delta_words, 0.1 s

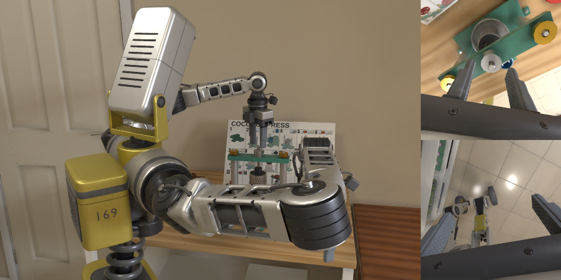R 205 505 837, 0 100 0, 37 0 -93, 110. L 147 456 1402, 0 100 0, 52 -1 -85, 44. Base. Camera 720, -1 30 95, 100 3 0

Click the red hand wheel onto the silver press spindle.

R right 0 L left 25 up 15 near 11 tipaway 0 B500500500
